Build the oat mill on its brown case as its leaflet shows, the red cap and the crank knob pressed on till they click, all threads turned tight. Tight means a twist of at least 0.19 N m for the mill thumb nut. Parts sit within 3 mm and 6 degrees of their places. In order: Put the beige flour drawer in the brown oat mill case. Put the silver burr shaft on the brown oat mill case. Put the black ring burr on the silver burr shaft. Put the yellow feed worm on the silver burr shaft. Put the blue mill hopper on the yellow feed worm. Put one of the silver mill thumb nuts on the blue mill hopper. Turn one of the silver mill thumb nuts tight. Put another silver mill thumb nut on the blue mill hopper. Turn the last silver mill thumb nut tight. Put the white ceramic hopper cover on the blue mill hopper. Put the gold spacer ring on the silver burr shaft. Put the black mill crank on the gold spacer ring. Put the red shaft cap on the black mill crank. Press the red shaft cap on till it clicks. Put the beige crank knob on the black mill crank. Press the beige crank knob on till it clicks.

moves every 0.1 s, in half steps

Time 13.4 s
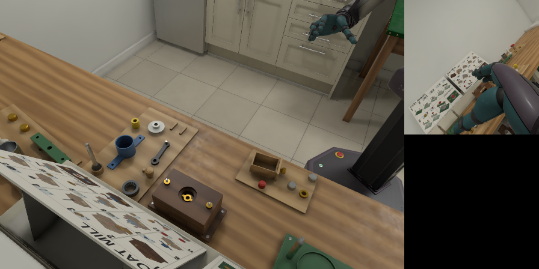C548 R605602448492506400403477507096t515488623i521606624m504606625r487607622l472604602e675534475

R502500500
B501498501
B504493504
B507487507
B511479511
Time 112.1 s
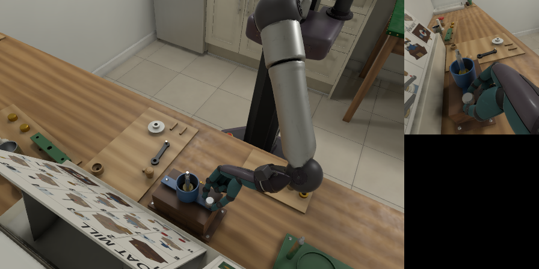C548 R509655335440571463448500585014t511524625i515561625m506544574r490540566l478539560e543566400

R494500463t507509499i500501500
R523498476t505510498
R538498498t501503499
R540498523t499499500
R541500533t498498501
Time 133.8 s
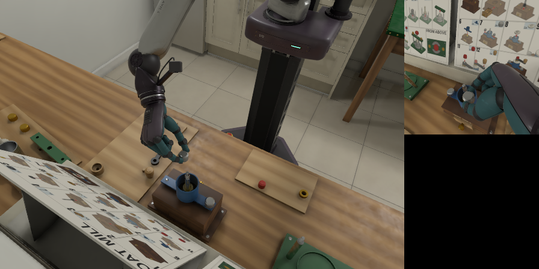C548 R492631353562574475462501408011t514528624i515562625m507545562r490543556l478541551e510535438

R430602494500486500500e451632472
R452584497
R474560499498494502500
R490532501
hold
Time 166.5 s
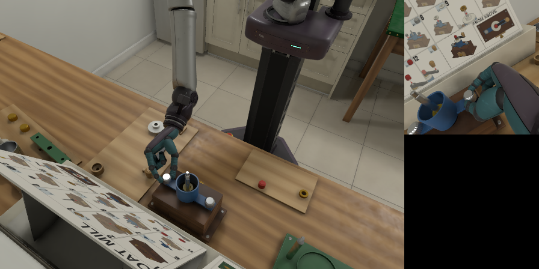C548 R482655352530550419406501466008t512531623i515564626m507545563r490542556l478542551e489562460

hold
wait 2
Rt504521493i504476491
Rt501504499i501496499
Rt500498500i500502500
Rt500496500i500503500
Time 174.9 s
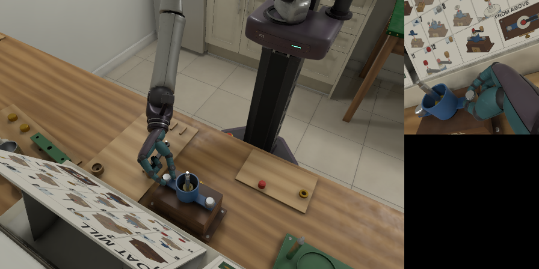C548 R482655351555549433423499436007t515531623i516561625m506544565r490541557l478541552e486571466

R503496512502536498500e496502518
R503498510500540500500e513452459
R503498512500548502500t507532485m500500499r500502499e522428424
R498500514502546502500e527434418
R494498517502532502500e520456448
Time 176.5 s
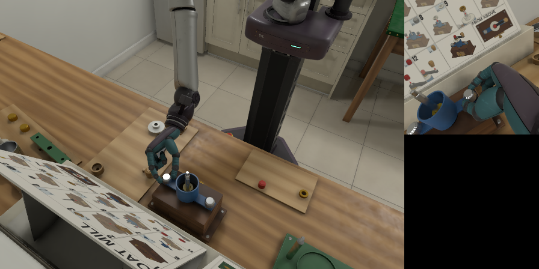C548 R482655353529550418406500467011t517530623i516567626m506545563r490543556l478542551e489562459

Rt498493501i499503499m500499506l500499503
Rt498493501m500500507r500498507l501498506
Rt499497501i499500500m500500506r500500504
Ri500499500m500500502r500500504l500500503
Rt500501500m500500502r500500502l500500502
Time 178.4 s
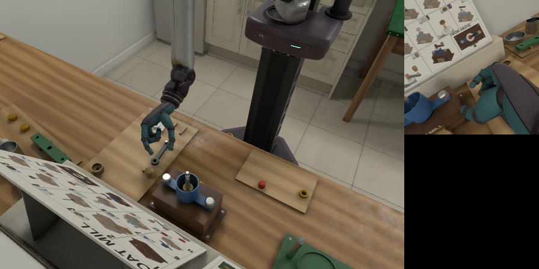C548 R475652376524555420404500472025t515519624i515574625m506544574r490540566l479539559e489553475

R473524638512510503500
R473526636512510503500
R473526638512510503500
R473526636512510503500
R473524634512510503500
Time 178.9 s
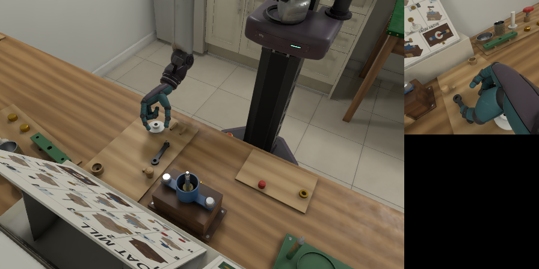C548 R469657404517562423402500479025t515519624i515574625m506544574r490540566l479539559e490550491

R476522626512510503500
R481518602510508503500
R487512577
R493508546504502500500
hold
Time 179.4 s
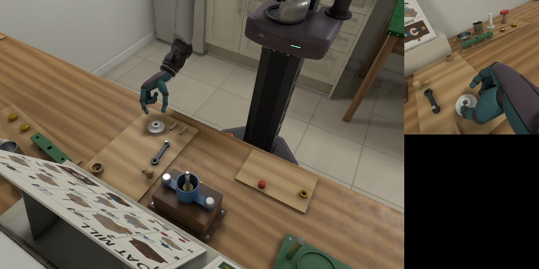C548 R465661424512566426401500484025t515519624i515574625m506544574r490540566l479539559e492549502

hold
hold
hold
R503516490
R504532480
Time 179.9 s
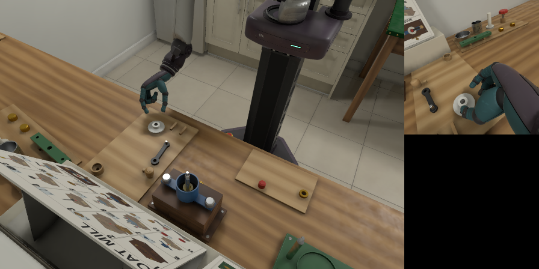C548 R465662425512567427401500484025t515519624i515574625m506544574r490540566l479539559e492549502

R505544472
R505546470t500505500i500496500
R505542472
R505536476i500496500
R504524484t500504500i500496500
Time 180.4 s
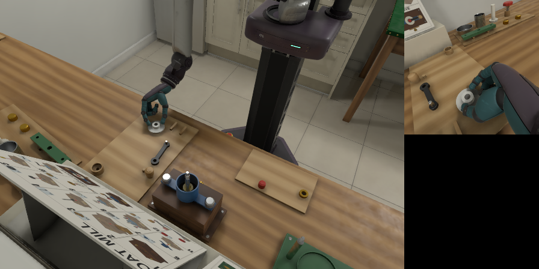C548 R465672419512567427401500484018t515524624i515570625m506544574r490540566l479539559e488558497

Ri500496500
Rt500503500i500495500
Rt499504500
Ri500495500
Rt499501500i500495500
Rt499499500i500495500
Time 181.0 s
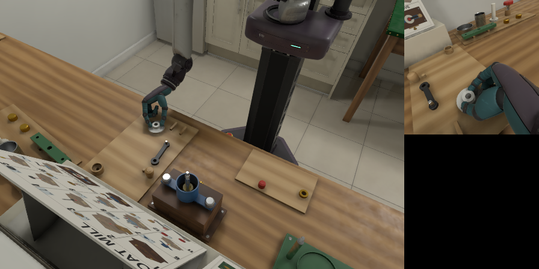C548 R465672418512567426401500484013t516526625i516565626m506544574r490540566l479539559e488559496

Rt499505499i500496499
Rt500512497i501490497m500500498r500500498l500500498
Rt501519495i502485495m500500497r500500497
R504494500i502484494m500500497l501500497
R504482500t500518495i502483494m500500497r500500497
R505464494m500500497r500500497l501501498
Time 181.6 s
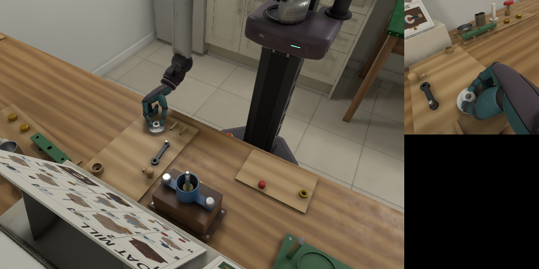C548 R465672418512567427401500484010t516528624i515563625m507544570r490540562l479539556e488559496

R506446485t501513497i502489497m500500497l500500498
R514436461t501509498i501493498m500500497r500500497l500500498
R522434430t501511498i501491498m500500497l500500498
R531436403t501512497i501489497m500500497r500501497l500501498
R535438387t501514496i502487496m500500497l500501498
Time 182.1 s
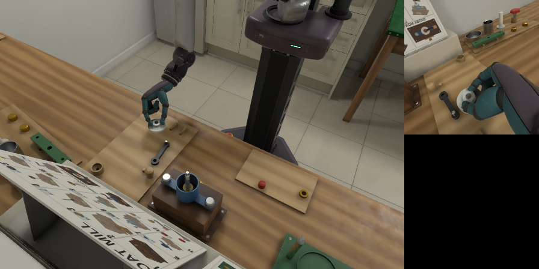C548 R469659407512567427401500484011t515528624i515564626m507544565r490540558l479540553e490548489

R537438385t501515496i502485495
R537436383t502517495i503483494m500501498r500501499l500501499
R537436383i503483494l500501499
R537436383r499501499
R537436383t501518495r499501499
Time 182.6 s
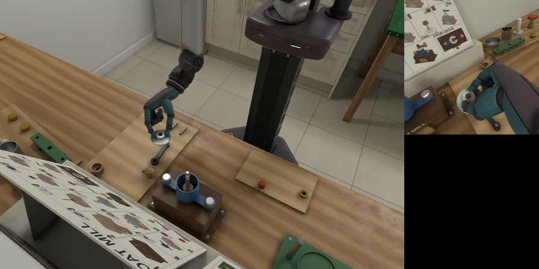C548 R475648385512567427401500484011t516528624i515563625m507545563r490542557l478541551e495538469

R537436383
R537438383
R535436383
R535438385
R534438391
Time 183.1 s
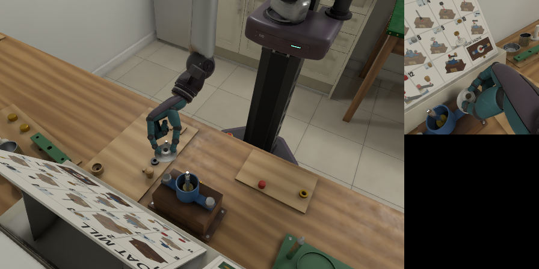C548 R482634358512567427401500484011t516528625i515563625m507545563r490542556l478542551e506529451

R531448405
R524458426
R515472451
R509484475
hold
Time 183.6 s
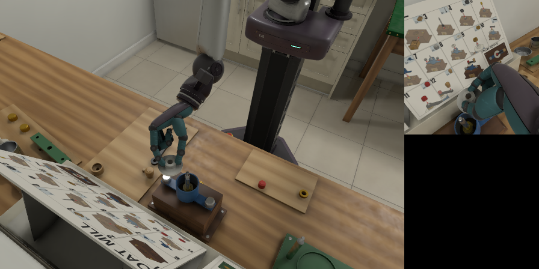C548 R486628346512567427401500484011t516528625i515563625m507545563r490542556l478542551e515525442

R502496500
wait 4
R500500502
R500500504
hold
hold
hold
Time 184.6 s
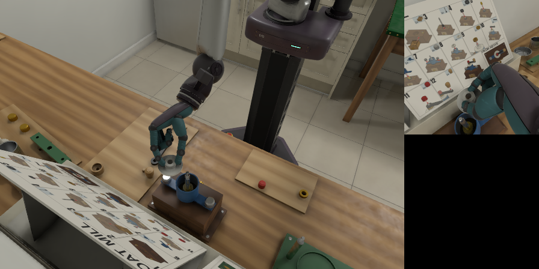C548 R486628346512567427401500484011t516528625i515563625m507545563r490542556l478542551e515525442

R516500500
R532500498498500500500
R549500497
R551500496
R542506499498500500500
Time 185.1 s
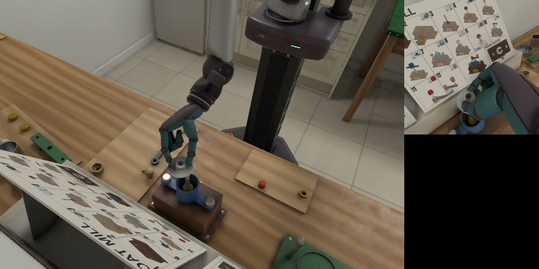C548 R493628345512566426401500484011t516528625i515563625m507545563r490542556l478542551e517524440

R532512498
R518518500
R510524501
R504534502
R500542502
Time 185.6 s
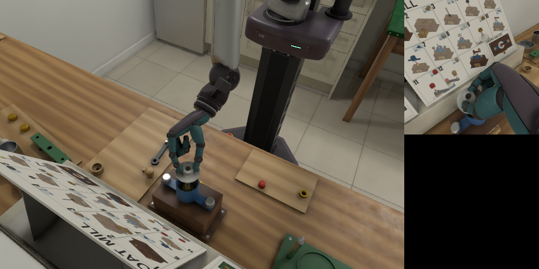C548 R496633344512566426401500484011t516528625i515563625m507545563r490542556l478542551e517527437

R500546502
R498544502
R500536502
R500528502t501514496i502488496r500501500
R500518502t500505499i500496499
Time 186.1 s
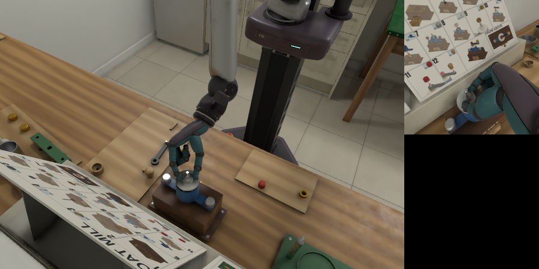C548 R496641344512566426401500484011t516528625i515563625m507545563r490542556l478542551e513534434

Rt500499500i500501500r500499500
Rt500497500i500503500r500499500
Rt500495500i500504500
Rt500492500i500508500m500499505r500500503l500500503
Rt500495500i500506500m500499506r500499504l500499503
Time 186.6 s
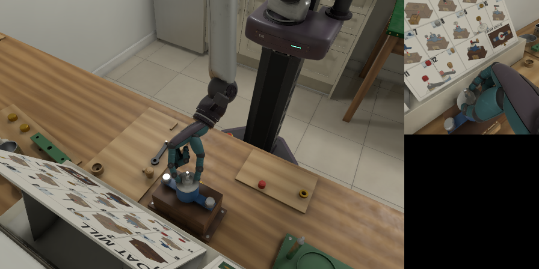C548 R496642344512566426401500484021t515521625i515571625m507544565r490542558l478541553e513535434

Rm500500506r500499507l501498506
Rm499500506l501499503
Rm499499505r500500504l500500503
Rm500499504r500500502l500500502
Rm500500502r500500502
hold
Rl500500501
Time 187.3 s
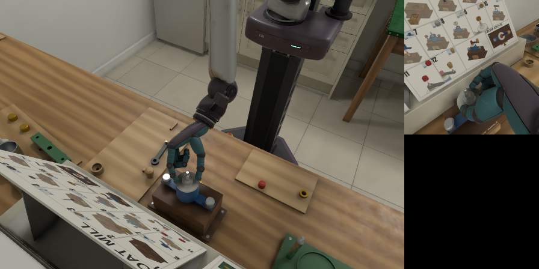C548 R496642344512566426401500484023t515520625i515573625m506543574r490541566l478540559e513535434

hold
Rl501499501
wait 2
R499488512
R497476524
R496462536
R495456544
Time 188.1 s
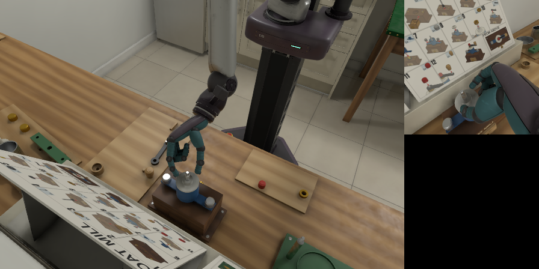C548 R496639347512566426401500484023t515520625i515573625m506543574r490540566l479539560e513532436

R493456542
R494464534
R498478522
hold
R500496504
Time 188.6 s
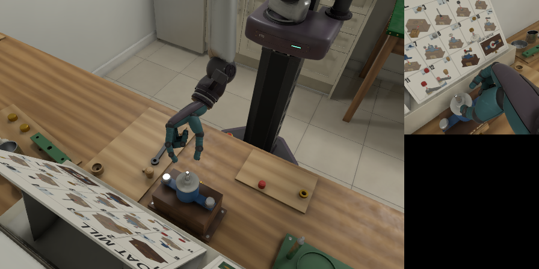C548 R495633353512566426401500484023t515520625i515573625m506543574r490540566l479539560e514526442

hold
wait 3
Rt499497501i499505501
Rt499487502i499515502
Rt500476500i500525500
Rt501473497i501525497
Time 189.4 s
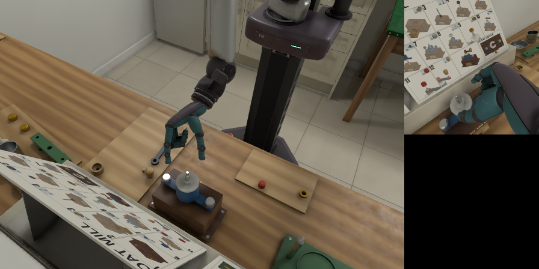C548 R495633353512566426401500484051t515503626i515594627m506544574r490540566l479539560e514526442

Rt501480496i501517496
hold
Rt500496499
hold
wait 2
R522506502504500500500t500516501i500483500
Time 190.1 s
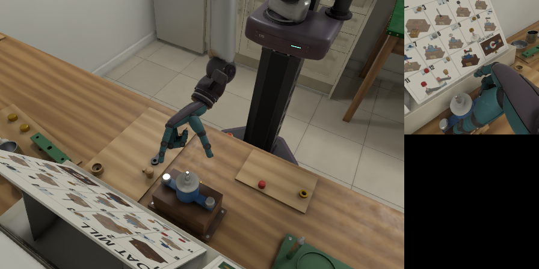C548 R495633353512566426401500484072t515487623i515606623m506544574r490540566l479539560e514526442

R546516503510500501500t500518498i500481497
R582528503516500504500t500516496i500484493e544494451
R608538504522500504500t500512489i501487484e560496434
R626546504526500505500t500511485i501489487e573498426
R632550505530500505500t501512488i501491492e581502422
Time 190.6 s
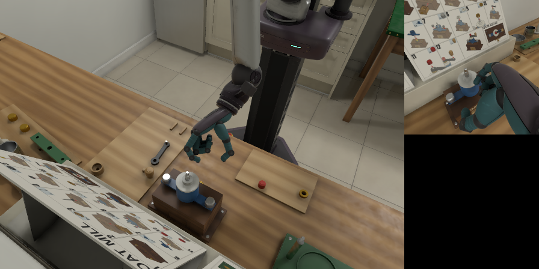C548 R513640353511575435401500484030t516514611i516576608m506544574r490540566l479539560e522525433

R636550505530500505500t499502498i499500499
R636550505530500505500t500504498i500496498m500500498r500500498l500500498
R636550505530500505500i500500499m500500501r500500501l500501500
R634552505530500505500i501497499m500500499r500500499l500500499
R634552505530500505500i500500501m500500501r500500501l500500501
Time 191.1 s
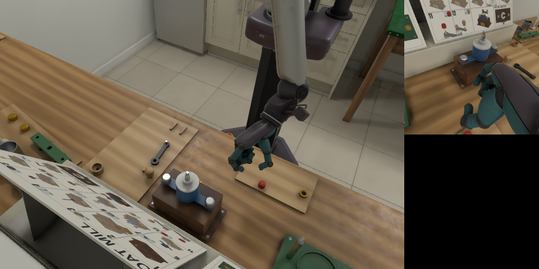C548 R540651354508587452401500484023t516520607i517573607m506544574r490540565l479539559e540527418

R634552505530500505500t500501499i500498500
R636550505530500503500t501505499i501494499m500500498r500500498l500500498
R636550505528500503500t500501500i500498500m501500500r500500501l501500500
R632550505528500503500t500499500i499502500m500500501r500500501l500500501
R624548504526500505500i499504501
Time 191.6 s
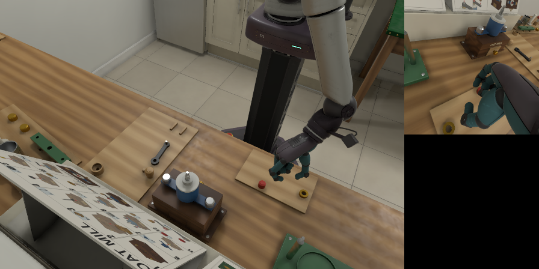C548 R568662355505595470401500484021t516522606i517572607m506543574r490540566l479539559e556537406

R602538505522500504500
R576528504516500502500
R544516505510500501500
hold
hold
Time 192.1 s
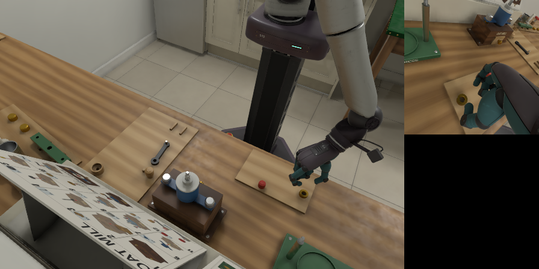C548 R580667356503598480401500484022t516521606i516573608m506544574r490540566l478539560e565544401

hold
hold
hold
hold
R498498500
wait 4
R500516502
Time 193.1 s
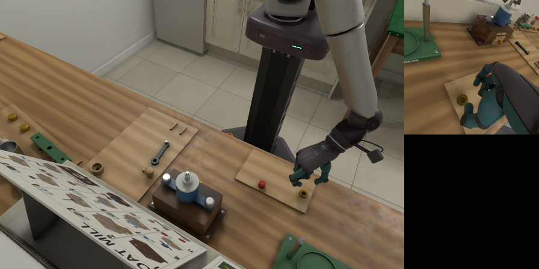C548 R580667355503598480401500484022t516521606i516573608m506544574r490540566l478539560e565544401

R500536500
R500552498
R500554496t501505500i501495500
R500548496
R500542498i501495500
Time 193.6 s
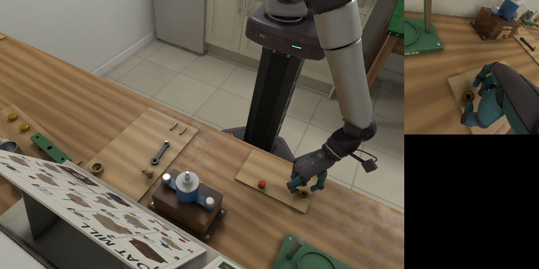C548 R580676354503598480401500484017t517524606i517569608m506544574r490540566l478539560e567552398

R500528500t500502500i500495500
Ri500495500
Rt500502500i500495500
Rt500503500i500497500
Rt500500501i500499499
R500502502t500502499i500497498m500500499r500500499l501500499
